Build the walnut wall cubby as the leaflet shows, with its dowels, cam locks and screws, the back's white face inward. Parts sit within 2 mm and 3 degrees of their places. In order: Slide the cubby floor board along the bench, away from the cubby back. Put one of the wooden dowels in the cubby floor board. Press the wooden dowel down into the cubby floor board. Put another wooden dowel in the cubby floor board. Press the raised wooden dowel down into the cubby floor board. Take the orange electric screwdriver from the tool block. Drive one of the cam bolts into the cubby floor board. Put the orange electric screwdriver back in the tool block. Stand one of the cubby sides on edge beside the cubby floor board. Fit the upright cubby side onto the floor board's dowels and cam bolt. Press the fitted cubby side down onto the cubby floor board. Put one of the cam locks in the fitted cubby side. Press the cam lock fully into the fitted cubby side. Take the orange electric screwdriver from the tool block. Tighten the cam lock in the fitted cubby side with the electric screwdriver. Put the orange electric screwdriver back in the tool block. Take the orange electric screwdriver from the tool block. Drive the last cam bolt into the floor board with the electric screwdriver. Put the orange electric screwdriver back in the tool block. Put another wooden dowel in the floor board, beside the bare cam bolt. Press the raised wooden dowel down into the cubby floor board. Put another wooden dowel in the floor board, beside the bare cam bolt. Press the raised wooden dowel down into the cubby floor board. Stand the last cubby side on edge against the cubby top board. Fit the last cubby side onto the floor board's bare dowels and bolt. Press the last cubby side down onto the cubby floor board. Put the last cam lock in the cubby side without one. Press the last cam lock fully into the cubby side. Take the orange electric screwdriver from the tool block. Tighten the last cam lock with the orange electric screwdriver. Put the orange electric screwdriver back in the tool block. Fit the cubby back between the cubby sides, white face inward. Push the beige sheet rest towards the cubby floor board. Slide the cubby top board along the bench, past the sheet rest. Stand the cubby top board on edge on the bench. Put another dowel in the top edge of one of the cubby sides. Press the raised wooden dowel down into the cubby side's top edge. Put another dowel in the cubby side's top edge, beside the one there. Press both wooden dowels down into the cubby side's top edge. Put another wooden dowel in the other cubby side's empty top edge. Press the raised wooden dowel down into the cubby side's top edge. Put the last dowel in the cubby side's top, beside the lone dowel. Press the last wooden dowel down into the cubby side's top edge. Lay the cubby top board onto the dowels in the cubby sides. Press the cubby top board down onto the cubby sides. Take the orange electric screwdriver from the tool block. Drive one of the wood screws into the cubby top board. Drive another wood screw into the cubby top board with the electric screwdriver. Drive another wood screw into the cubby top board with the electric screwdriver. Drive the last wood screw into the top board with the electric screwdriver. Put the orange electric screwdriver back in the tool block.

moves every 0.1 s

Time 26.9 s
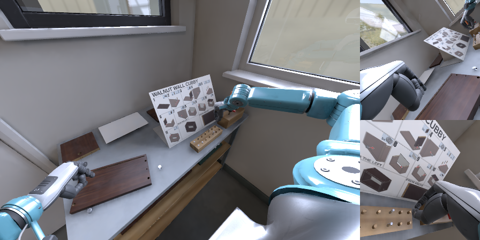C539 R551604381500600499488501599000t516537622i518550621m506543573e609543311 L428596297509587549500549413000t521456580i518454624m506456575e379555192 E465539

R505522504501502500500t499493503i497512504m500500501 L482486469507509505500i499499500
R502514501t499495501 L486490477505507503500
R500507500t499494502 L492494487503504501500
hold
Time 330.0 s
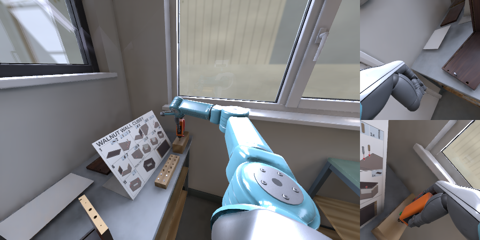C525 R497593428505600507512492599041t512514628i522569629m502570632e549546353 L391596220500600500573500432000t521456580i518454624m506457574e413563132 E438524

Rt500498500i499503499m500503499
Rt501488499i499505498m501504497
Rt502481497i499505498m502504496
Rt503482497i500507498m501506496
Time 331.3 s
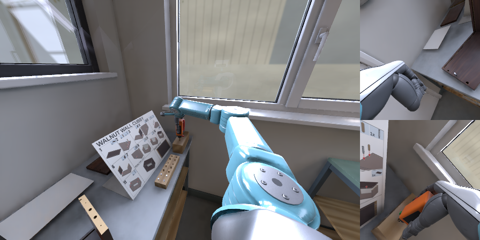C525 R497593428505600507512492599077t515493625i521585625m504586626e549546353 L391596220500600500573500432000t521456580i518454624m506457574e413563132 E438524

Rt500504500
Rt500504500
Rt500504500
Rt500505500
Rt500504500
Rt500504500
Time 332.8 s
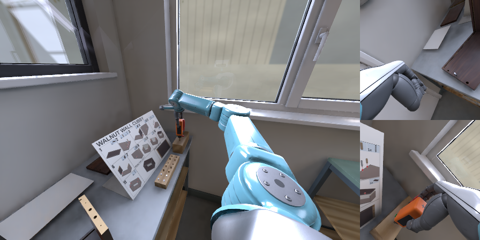C525 R497581427504600507512492599062t515508625i521585625m504585626e549545353 L391596220500600500573500432000t521456580i518454624m506457574e413563132 E438524

R498456498e493487501 Le500500499
R502462498499501500500
R512474498499503501500
R524488492498505501500
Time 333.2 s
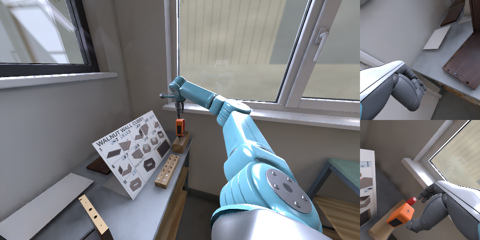C525 R500568426504600506515493599062t515508625i521585625m504585626e548541353 L392596220500600500573500432000t521456580i518454624m506457574e413563132 E438524

R534497481497506502500
R537507471497506502500
R533519467497506502500
R526531468498504501500
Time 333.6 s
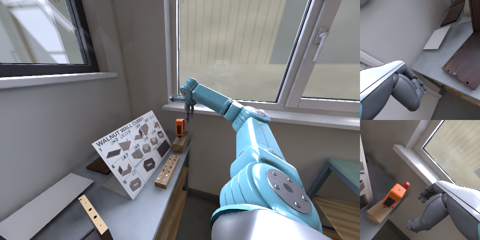C525 R514572414501600502524497597062t515508625i521585625m504585626e562546349 L391596220500600500573500432000t521456580i518454624m506457574e413563132 E438524

R519539470498503500500 L500500500
R514543472e527516483 Le500500500
R512544473498501501500
R511543474498501501500
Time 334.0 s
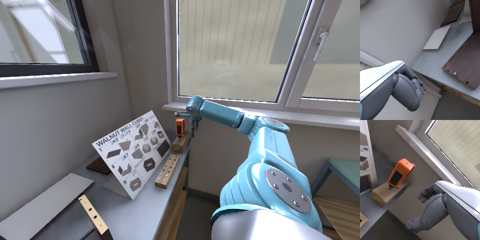C525 R520590402501600501526499597062t515508625i521585625m504585626e575553341 L392596220500600500573500432000t521456580i518454624m506457574e413563132 E438524

R511541475
R510535478499501501500
R507526484
R504516490e506505493
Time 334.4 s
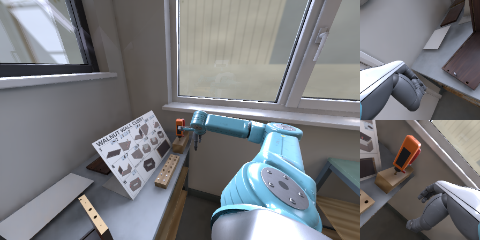C525 R524603394500600500527500596062t515508625i521585625m504585626e582555335 L392596220500600500573500432000t521456580i518454624m506457574e413563132 E438524

R502507496
hold
hold
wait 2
B500500504
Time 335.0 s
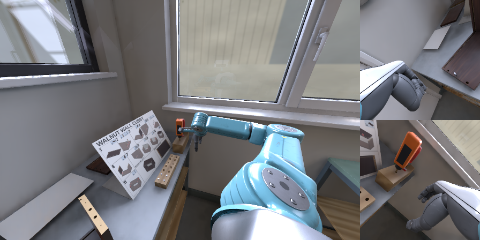C525 R524604394500600500527500596062t515508625i521585625m504585626e583556334 L392596220500600500573500432000t521456580i518454624m506457574e413563132 E438524

B500500517
B499500535
B499499550
B499499557
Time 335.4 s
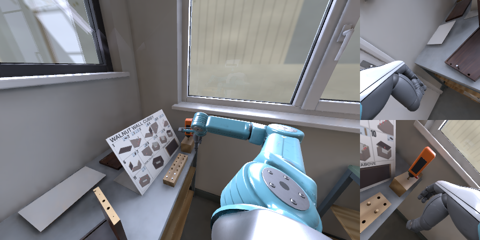C524 R524604394500600500527500596062t515508625i521585625m504585626e583556335 L392596220500600500573500432000t521456580i518454624m506457574e413563132 E438524

B499499554
B499500543
B499500526
hold
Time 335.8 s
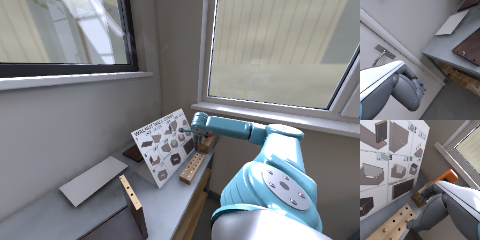C524 R524604394500600500527500596062t515508625i521585625m504585626e583556335 L392596220500600500573500432000t521456580i518454624m506457574e413563132 E438524

hold
hold
hold
hold
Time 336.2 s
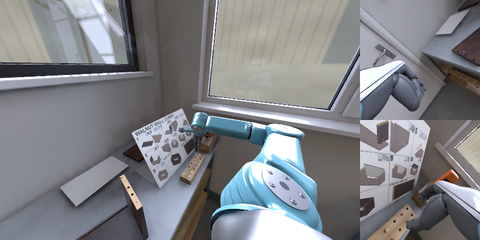C524 R524604394500600500527500596062t515508625i521585625m504585626e583556335 L392596220500600500573500432000t521456580i518454624m506457574e413563132 E438524

hold
E502501
E517513
E544534
E572557
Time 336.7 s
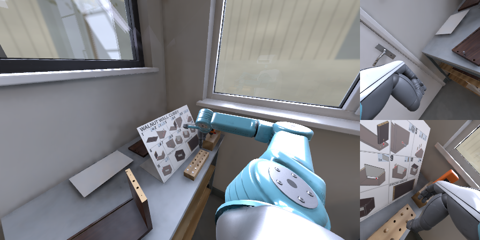C527 R535603392500600500533500594062t515508625i521585625m504585626e589555329 L391595228500600500569500427000t521456580i518454624m506457574e407562138 E442527

E586568
E578561
E551539
hold
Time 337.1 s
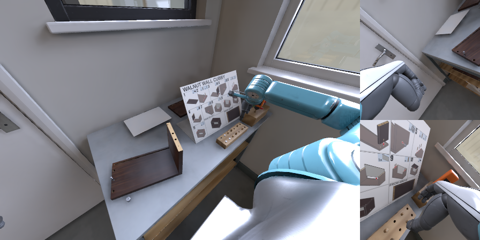C542 R586598374500600500562500579062t515508625i521585625m504585626e617549297 L397589265500600500541500409000t521456580i518454624m506457574e383556175 E461542

hold
hold
hold
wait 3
Rt500498500i499504501m500494498
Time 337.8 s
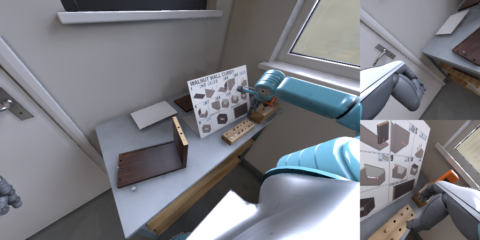C543 R591597371500600500564500577062t515508625i521585625m504585625e619549293 L398589268500600500538500408000t521456580i518454624m506457574e381556179 E463543

Rt500491501i497511501m500477488
Rt500484499i495516499m502462467
Rt500483498i495515497m502468460
Ri497509498m502484467
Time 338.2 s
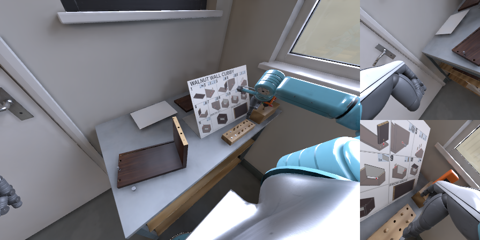C543 R591597371500600500564500577068t515491624i516603624m506546588e619549293 L398589268500600500538500408000t521456580i518454624m506457574e381556179 E463543

Rm501495484
Rm500498493
Rm500500495
R500502500t500508501i500497501
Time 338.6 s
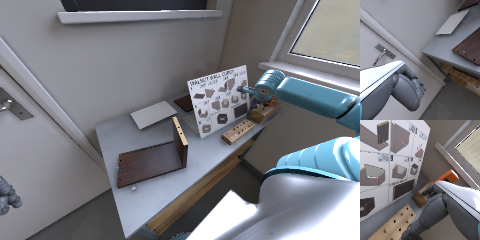C543 R591597371500600500564500577071t515488623i515605624m506543576e619549293 L398589268500600500538500408000t521456580i518454624m506457574e381556179 E463543

R500508500t501514502i500492502
R501514500t500515501i499489501
R501521500t500512500i500487500
R501524500500501500500t500510500i500489500
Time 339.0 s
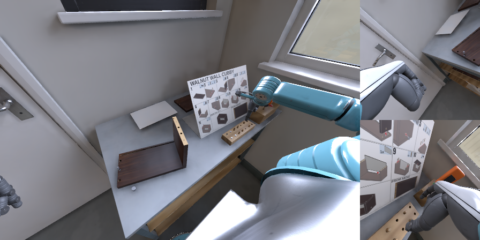C543 R591604372500600500565500576047t515506625i515591625m506544575e619549293 L398589268500600500538500408000t521456580i518454624m506457574e381556179 E463543

R500521500t500512500i500488500
R500516499t500514500i500487500
R500511499t500511500i500489500
R500507500t500509500i500488500
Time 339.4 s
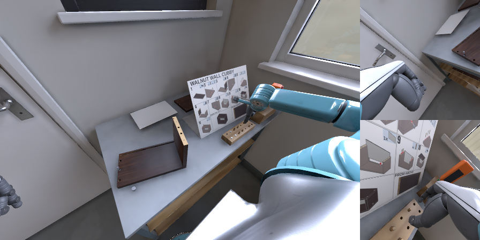C543 R591610371500600500565500576025t515520625i515576625m506544574e619548295 L398589268500600500538500408000t521456580i518454624m506457574e381556179 E463543

Rt500508500i500488500
R500501500t500509500i500488500
Rt500504499i500494499
Rt502522493i503478492m500500497
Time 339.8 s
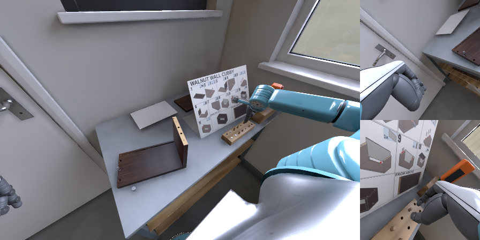C543 R591611371500600500565500576010t515529624i515563625m506544574e619548295 L398589268500600500538500408000t521456580i518454624m506457574e381556179 E463543

Rt500503500i500498500m500499500
Rt501511497i502489497m500500499
Rt502523489i504479489m500500497
Rt500501500i500499500m500500501
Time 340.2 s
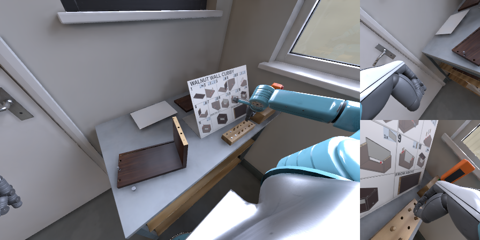C543 R591611371500600500565500576000t516542621i518551621m506544571e619548295 L398589268500600500538500408000t521456580i518454624m506457574e381556179 E463543

R500501501t499490503i498512504m500500502
R499505502
R498509504
R498511504
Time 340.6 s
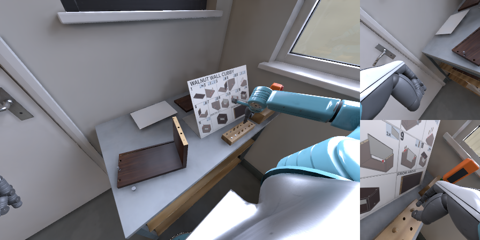C543 R591613372500600500565500576006t515532624i516562625m506544574e618548296 L398589268500600500538500408000t521456580i518454624m506457574e381556179 E463543

R500510502
R500509500
R500507500e498503502
R500505500
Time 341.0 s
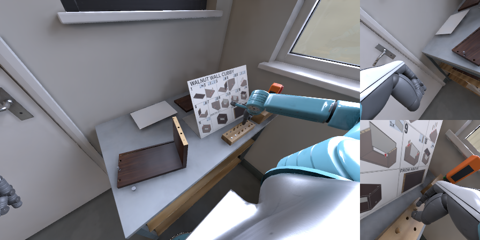C543 R590617373500600500565500576007t515531624i516562625m506544574e618548297 L398589268500600500538500408000t521456580i518454624m506457574e381556179 E463543

hold
R500500500
hold
Rt500502500i500498500
Rt500504500i500496500
Ri500496500
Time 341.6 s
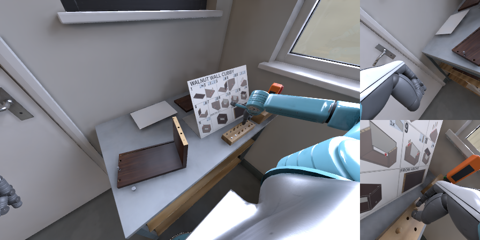C543 R591617373500600500565500576005t515532624i516561625m506544574e618548297 L398589268500600500538500408000t521456580i518454624m506457574e381556179 E463543

Rt500503500i500496500
Rt500503500i501496500
Rt500503500i501496500
Rt500503500
